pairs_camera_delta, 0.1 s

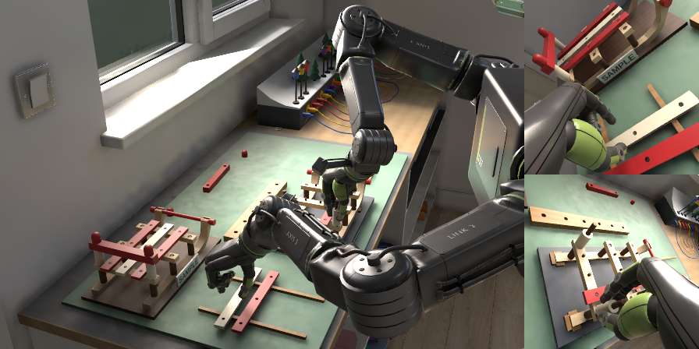R 159 81 1260, 3 89 46, -37 -42 83, 9, tips 14 34 124, 24 56 125, 6 59 125, -10 43 56, -22 42 51. L -59 222 1133, 2 89 46, 92 16 -35, 16, tips 15 -25 124, 15 -69 126, 7 -43 74, -10 -40 66, -22 -40 59. Base. Camera 763, -2 -89 -46

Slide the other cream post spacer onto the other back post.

R: position x=+0 y=+2 z=+2 rotation rx=+0.2 ry=-0.1 rz=+0.1 grip=-9 thumb thumb_x=+1 thumb_y=+11 thumb_z=-3 index index_x=-1 index_y=-6 index_z=-2 middle middle_x=+0 middle_y=-6 middle_z=-2 ring ring_x=+0 ring_y=-1 ring_z=+0 little little_x=+0 little_y=+0 little_z=+0 | L: position x=+0 y=+0 z=+0 rotation rx=-0.1 ry=+0.0 rz=+0.0 thumb thumb_x=+0 thumb_y=+0 thumb_z=+0 index index_x=+0 index_y=+1 index_z=+0 middle middle_x=+0 middle_y=+0 middle_z=+0 ring ring_x=+0 ring_y=+0 ring_z=+0 little little_x=+0 little_y=+0 little_z=+0 | base forward=+0 left=+0 turn_left=+0.0
